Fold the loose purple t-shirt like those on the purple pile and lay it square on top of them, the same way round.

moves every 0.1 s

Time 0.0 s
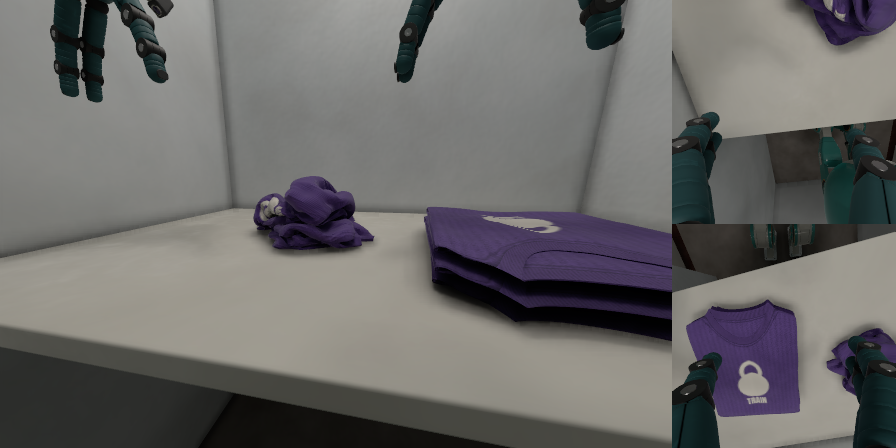C512 R535472309500600501407499537126t500425646i512574647m488574647e595426265 L435473324499600500593501464126t500575645i512426647m488426647e383426273 E521512

hold
L502500503501500500500
L506500506502500499500
L511500511504499498500
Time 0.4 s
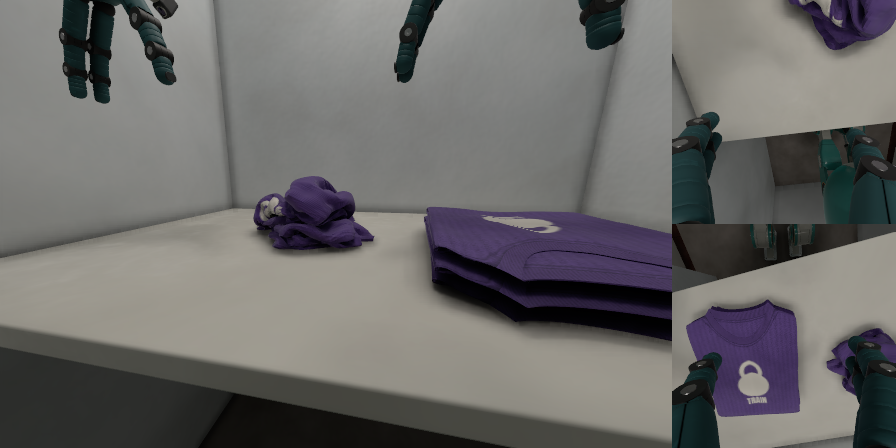C512 R535472309500600501407499537126t500425646i512574647m488574647e595426266 L437473326500600502593500464126t500575645i512426647m488426647e383427274 E521512

L515500517506499498500
L519499522507499498500
L522499525509499497500
L523499526510498496500
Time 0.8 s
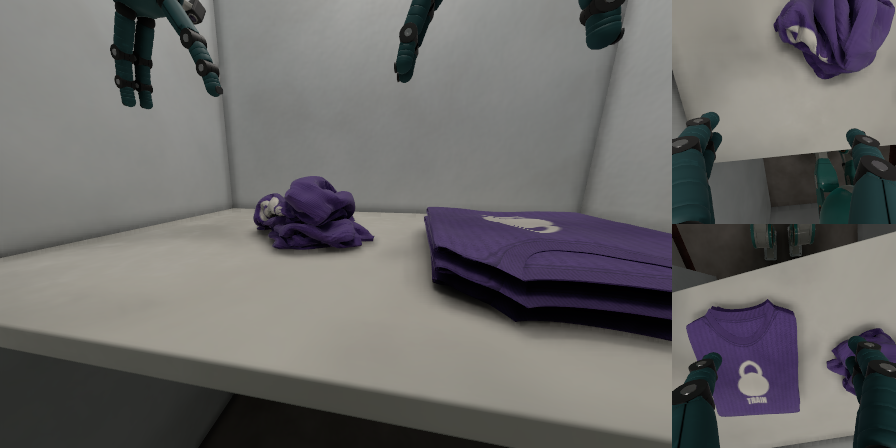C512 R535472309500600501407499537126t500425646i512574647m488574647e595426265 L446472336504599513594501466126t500575645i512426647m488426647e387424279 E521512

L523499526510498496500
L524499526510499497500
L524499527510499497500
L524499527510499496500e515495511
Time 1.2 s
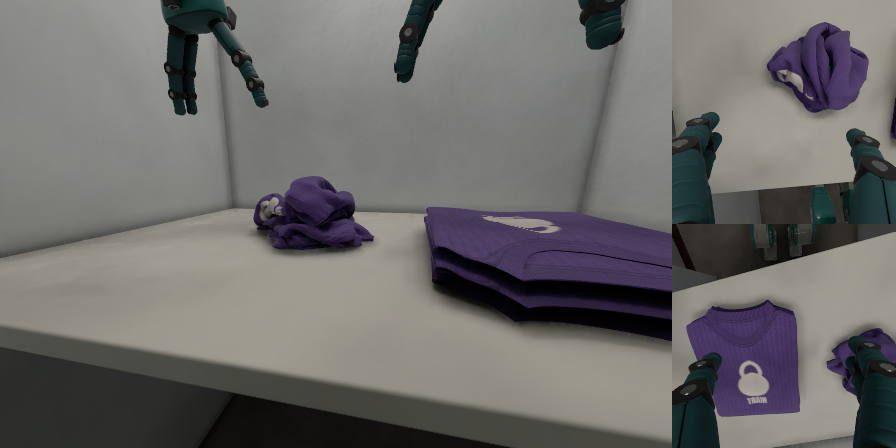C512 R535472309500600501407499537126t500425646i512574647m488574647e595426266 L456472348507596527595502468126t500575645i512426647m488426647e395418281 E521512

L524499527510498496500e512499514
L523500527509498496500e512501515
L523500527510499496500e512502515
L523500526510499496500e513501513
